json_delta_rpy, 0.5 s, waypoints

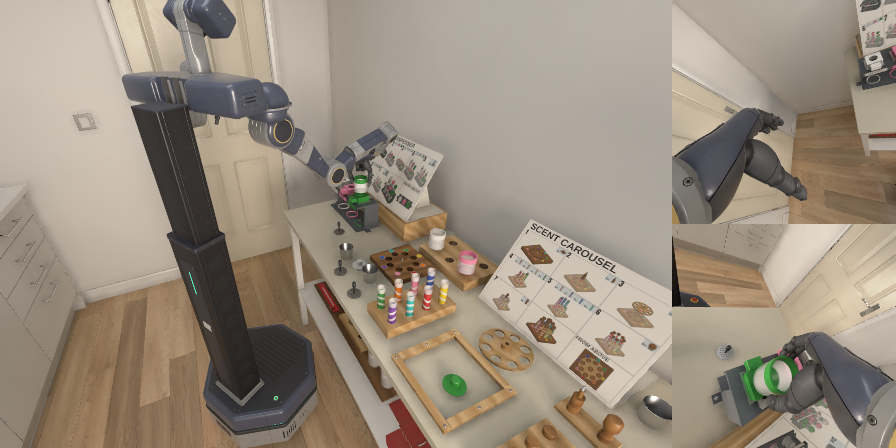R 558 -199 227, 3 -2 -100, -17 98 -2, 62, tips 15 8 125, 24 85 125, 6 86 125, -10 40 66, -21 39 59. L 352 368 465, 0 0 -100, -100 0 0, 96, tips 15 12 123, 21 -106 124, 4 -106 125, -13 -107 122, -28 -104 102. Base. Camera -565 -930 803, 68 53 -51, 60 -80 -4

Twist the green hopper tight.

{"right": {"position": {"x": 0.0, "y": -0.5, "z": -0.4}, "rotation": {"roll": -0.1, "pitch": 0.1, "yaw": -2.6}, "grip": 0.54, "thumb": {"thumb_x": 0.0, "thumb_y": 4.0, "thumb_z": 0.0}, "index": {"index_x": 0.0, "index_y": -5.0, "index_z": 0.0}, "middle": {"middle_x": 0.0, "middle_y": -5.0, "middle_z": 0.0}, "ring": {"ring_x": -0.1, "ring_y": 0.6, "ring_z": -0.9}, "little": {"little_x": -0.5, "little_y": 0.0, "little_z": -0.6}}, "left": {"position": {"x": 0.7, "y": 0.3, "z": -0.3}}, "base": {"forward": 0.0, "left": -0.1, "turn_left": 0.0}}
